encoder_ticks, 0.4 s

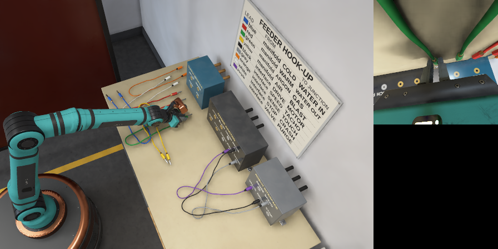R joints 10 16 104 14 10 -16, 929 -146 16, 76 -9 -65, 12 99 0, 13. Camera 374 -826 1352, 34 40 -85, 79 -62 3
2163,2231,3229,2205,2166,1867,13

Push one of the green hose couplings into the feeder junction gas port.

2165,2225,3223,2196,2179,1876,0
